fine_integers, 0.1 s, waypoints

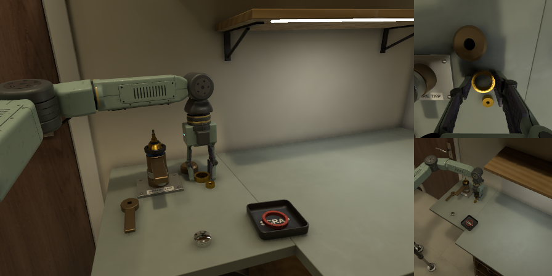R 744 -224 21, 0 0 -100, 25 -97 0, 46. Camera 86 -233 339, 95 -1 -31, -3 -100 -4
74410,-22352,2067,-31142,-3913,-22,4569

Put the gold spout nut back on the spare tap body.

74412,-22355,2082,-31173,-3941,-32,3985
